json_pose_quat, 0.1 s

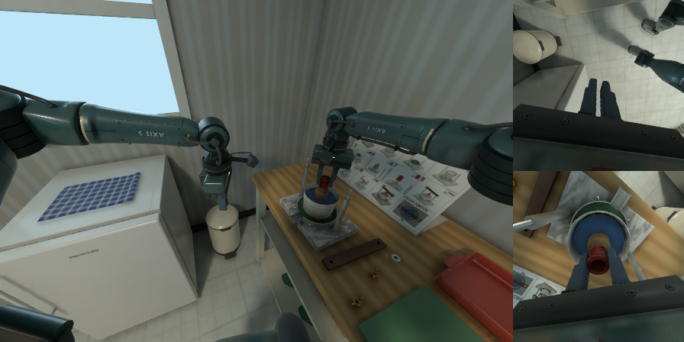R 603 -136 1039, -1 -1 -100, 20 98 -1, 29. L 441 163 1044, 1 1 -100, -99 -16 -1, 8. Base. Head 10 34. Camera 117 15 1393, 81 14 -57, 17 -99 0
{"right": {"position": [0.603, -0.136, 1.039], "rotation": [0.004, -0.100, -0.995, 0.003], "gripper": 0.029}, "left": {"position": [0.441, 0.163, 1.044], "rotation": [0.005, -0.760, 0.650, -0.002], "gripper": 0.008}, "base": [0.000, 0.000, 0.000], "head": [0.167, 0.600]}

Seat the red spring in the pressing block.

{"right": {"position": [0.604, -0.136, 1.037], "gripper": 0.000}, "left": {"gripper": 0.009}}
